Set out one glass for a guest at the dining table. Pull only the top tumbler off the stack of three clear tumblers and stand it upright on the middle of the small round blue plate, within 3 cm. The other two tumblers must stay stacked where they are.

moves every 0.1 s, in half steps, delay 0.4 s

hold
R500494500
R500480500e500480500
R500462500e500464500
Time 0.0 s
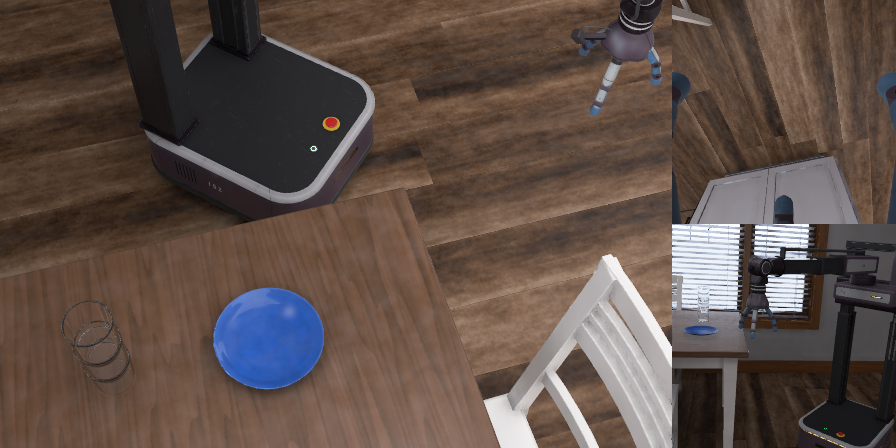C559 R629836527500600500551500586142t500418647i571541647m429541647e609774542

R500448500e500452500
R500444500e500448500
R500452500e500452500
R500470500e500470500
hold
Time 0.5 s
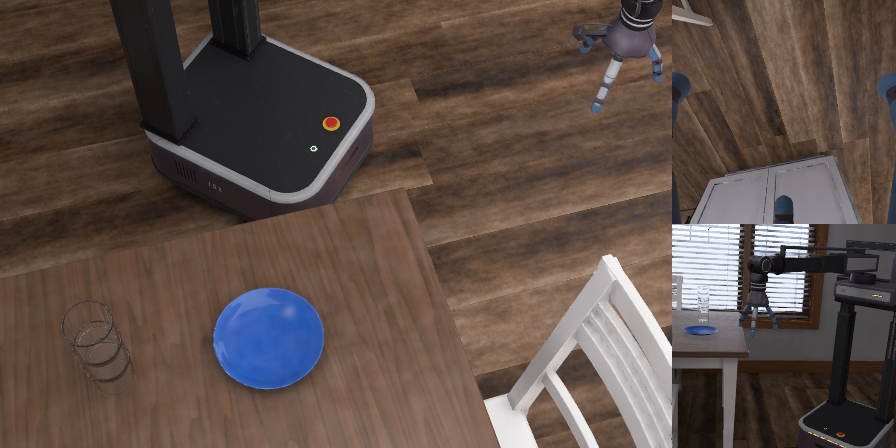C559 R629830527500600500551500586142t500418647i571541647m429541647e609768542

hold
R496500498
R475500486500504500500t500506500i495497500m505497500
R446500470500510500500t500512500i490494500m510494500
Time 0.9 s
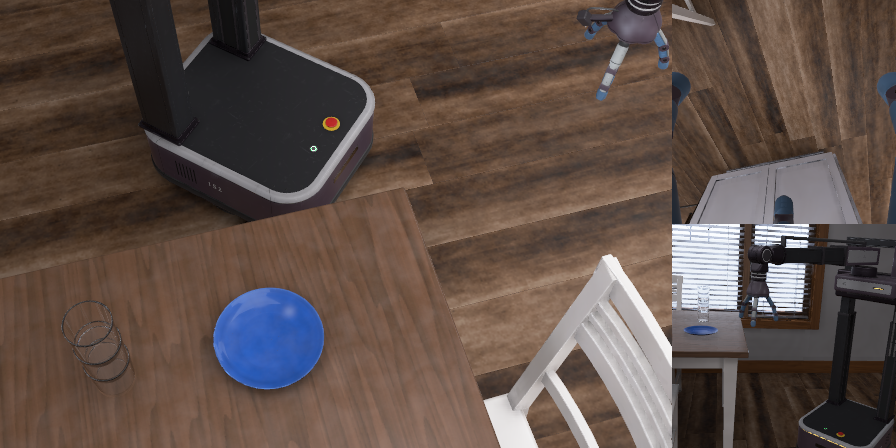C559 R629824527500600500551500586142t500418647i571541647m429541647e609762542

R413500452502518499500t500511500i490494500m510494500
R392500440502524496500t500509499i491495499m509495499
R381498436501530494500t500506500i492495500m508495500
R377498434501534494500t500505500i496498500m504498500
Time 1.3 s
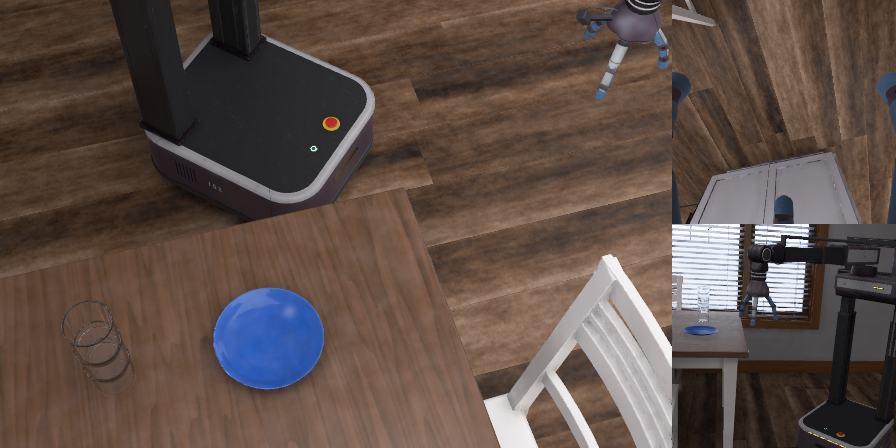C559 R626824526500600500552500585141t500421647i568539647m432539647e605762540

R374500433502538493500t500504500i499500500m501500500
R373500432502542493500t500504501i488493500m512493500
R375500431503546490500t500497500i499499500m501499500
R376498432502548489500t500501500i500499500m500499500
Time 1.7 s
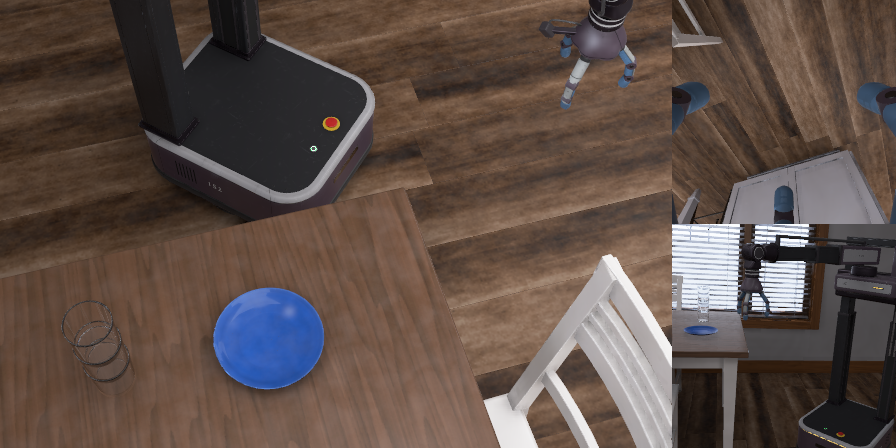C559 R606823515503600501565498576115t500434647i556532647m444532647e584762530

R376498432502552489500i504502500m496502500
R374498433502554489500
R374496433501556487500
R376496435501556487500t500501500
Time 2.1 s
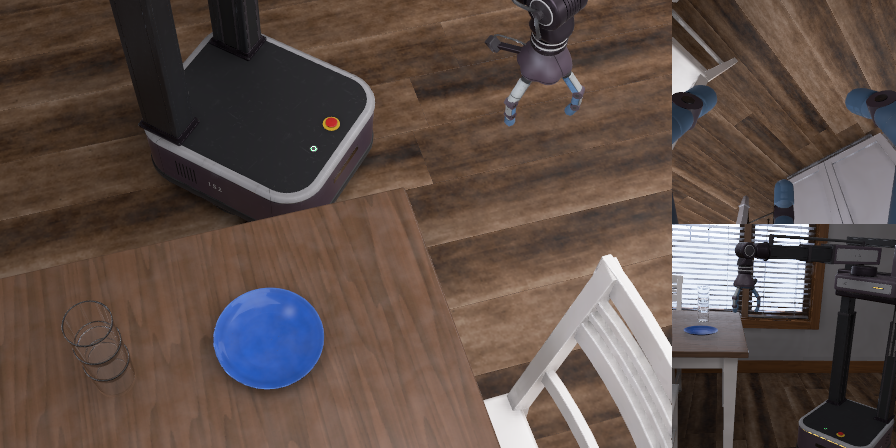C559 R583823502509600501583492555105t500435647i550529647m450529647e559762520

R378496435501556487500
R378494435501556487500
R377494434498558487500
R374494433498558487500
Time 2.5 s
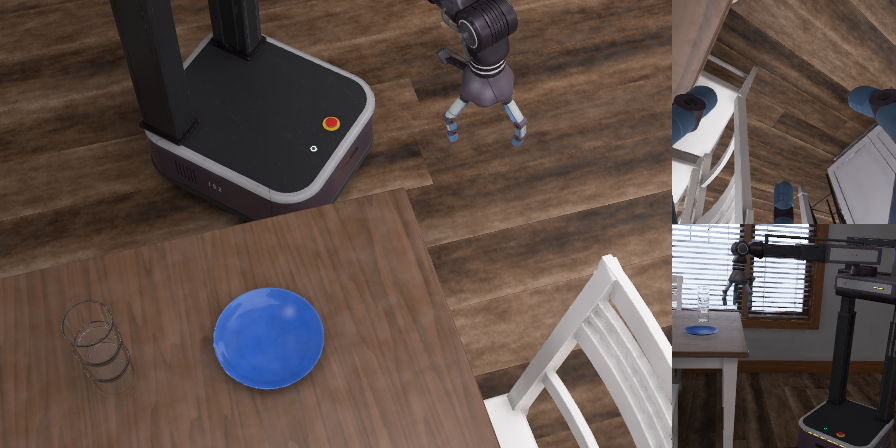C559 R560823490517599497596484523108t500437647i553530647m447530647e534762512

R374492433498556487500
R377492434498554487500
R378492435498554487500
R378492435496552488500
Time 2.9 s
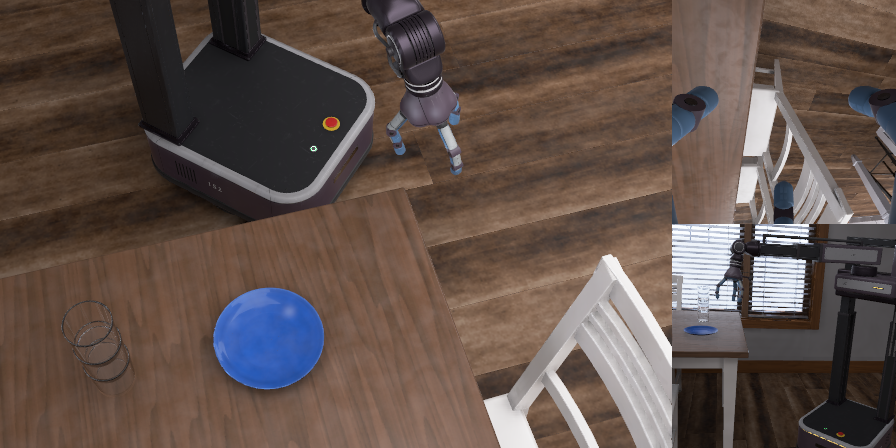C559 R537822477523597490596475487107t500438647i553530647m447530647e511762506

R377492434497550490500
R376494432496548491500
R377494434497546492500
R378494435497542492500
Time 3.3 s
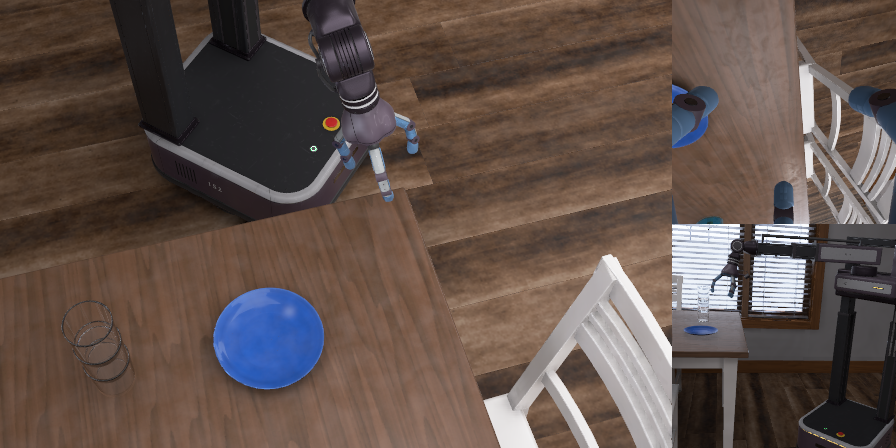C559 R514820465527594480583467455107t500438647i553530647m447530647e489762501

R377494434498538494500
R376496432496534495500
R376498432498530497500
R377498434499526498500
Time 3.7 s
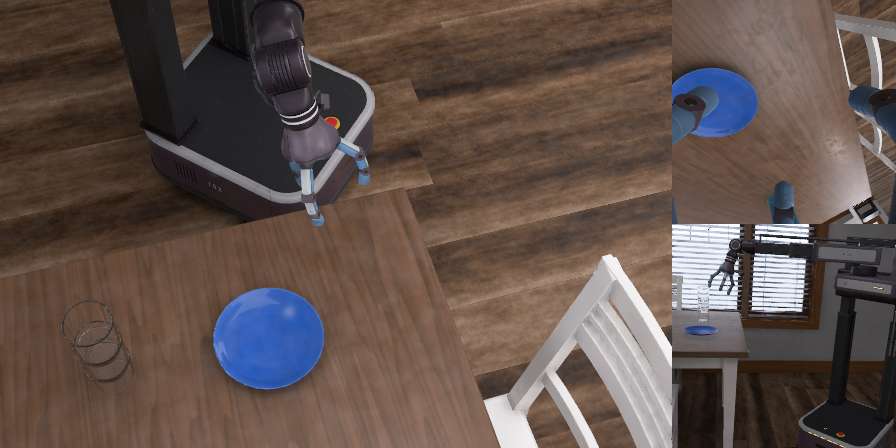C559 R487819451525592469560460431107t500438647i553530647m447530647e471762494

R377498434500520500500
R376498432498518501500
R379500433498516501500
R379500433498516501500
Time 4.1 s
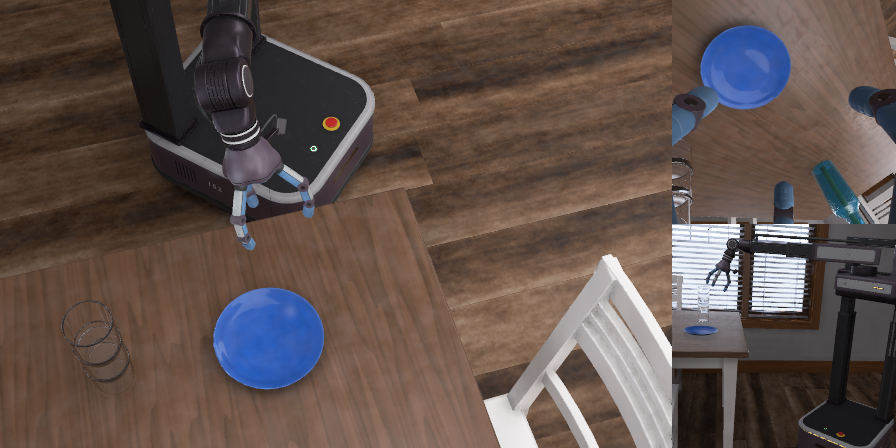C559 R467818439521591464546458422107t500438647i553530647m447530647e452762485

R377500434500516500500
R376500432500514500500
R376500432500514500500
R380500434498514501500
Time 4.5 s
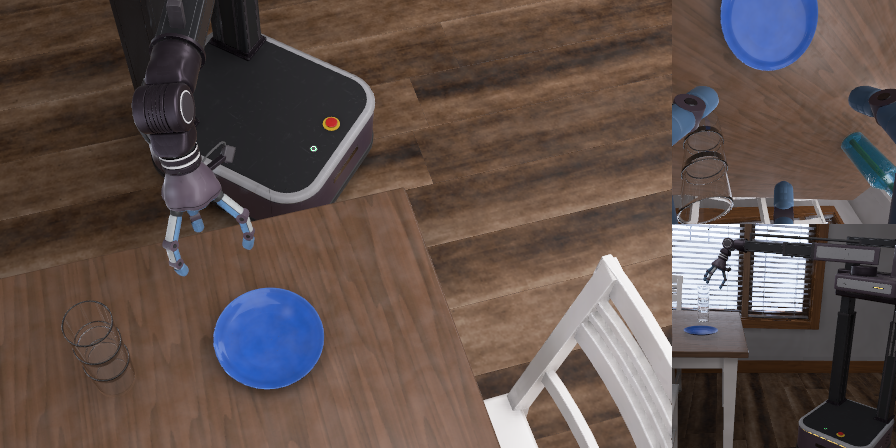C559 R444818427517591461536458417107t500438647i553530647m447530647e434762474

R393500442498512501500
R409500450498510501500
R433500462
R454500474500506500500
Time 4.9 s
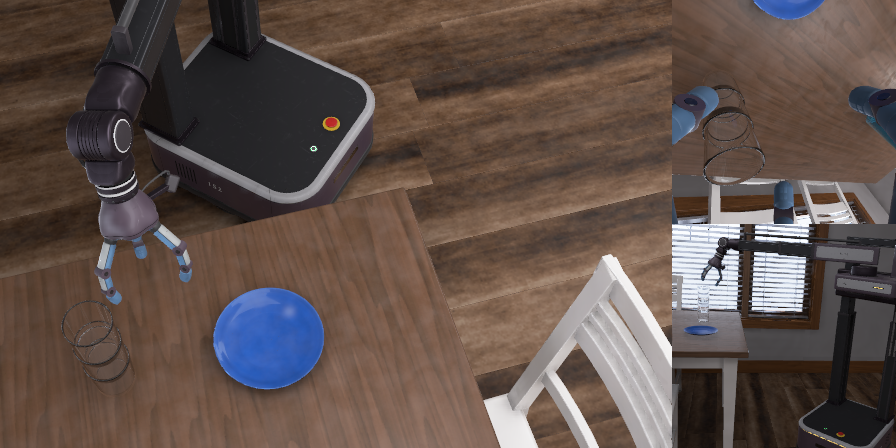C559 R417818413513591460527458413107t500438647i553530647m447530647e415762462

R475500486
hold
hold
hold
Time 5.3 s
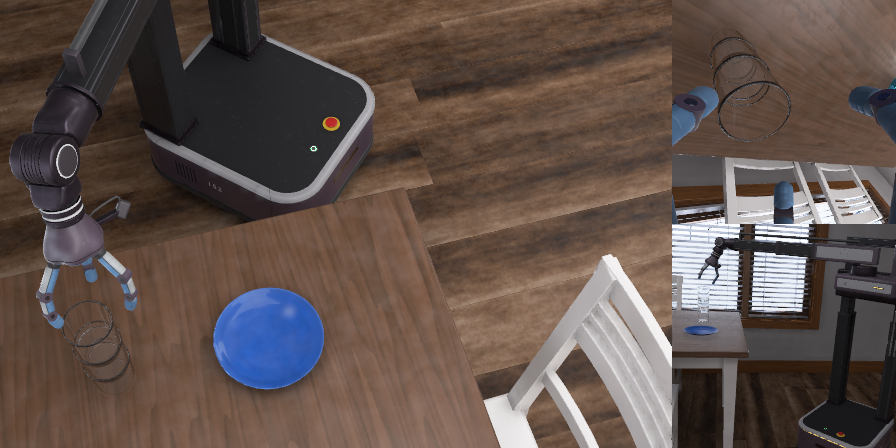C559 R403818405511591459523458412107t500438647i553530647m447530647e403762454

hold
hold
R500506500e500506500
R500520500e500520500
R500538500e502536499
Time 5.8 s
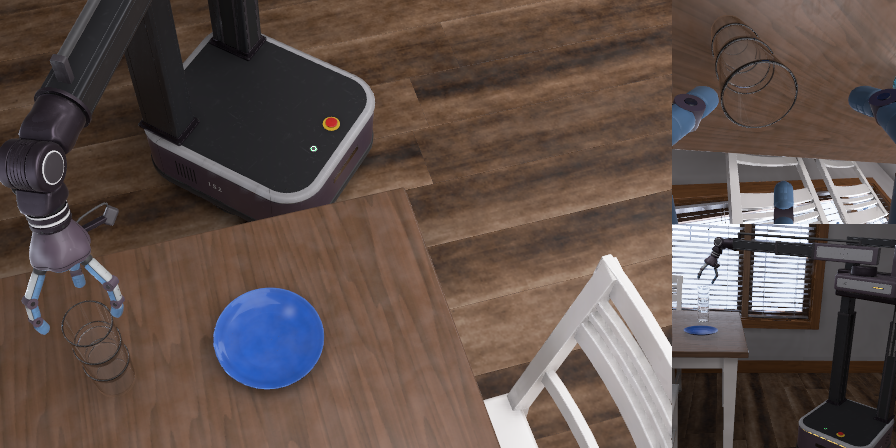C559 R402818404511591459522458412107t500438647i553530647m447530647e402762453

R500554500e502548496
R500566500e501552492
R500564500e502552493
R500562500e502552496
R500560500e502552499
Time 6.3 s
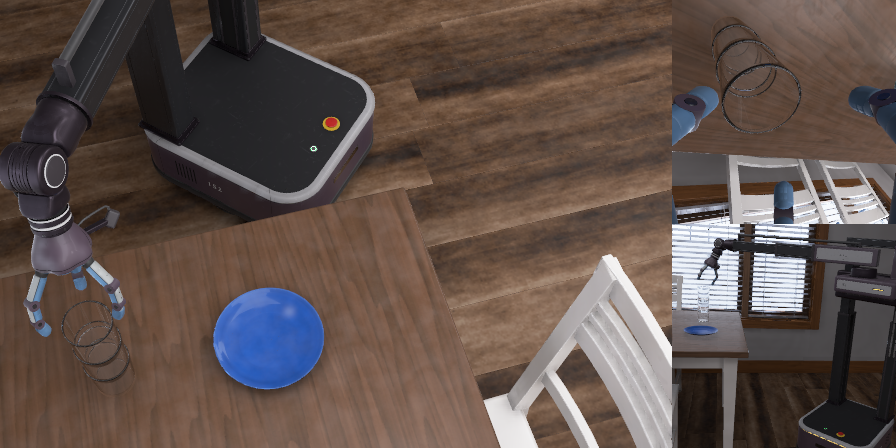C559 R402822404510591459522458412107t500438647i553530647m447530647e402768453

R500558500e500552500
R500548500e499552506
R501532502e499534506
R501512502
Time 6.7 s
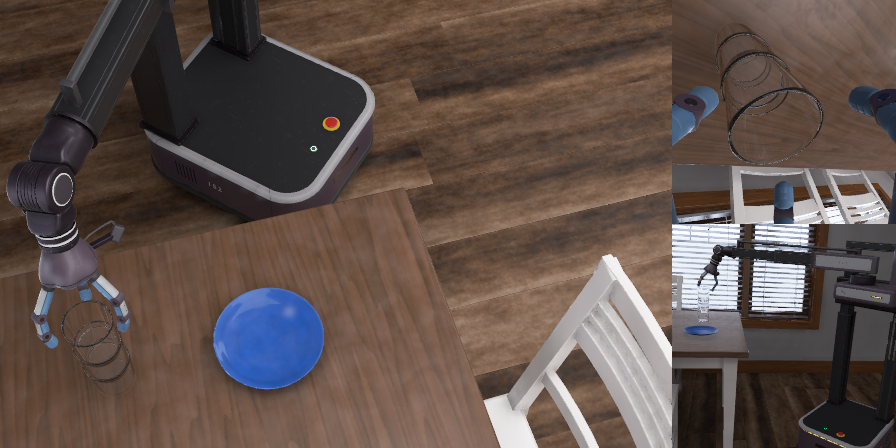C559 R402833404510591460522459411107t500438647i553530647m447530647e403778453

hold
hold
hold
Rt500501500
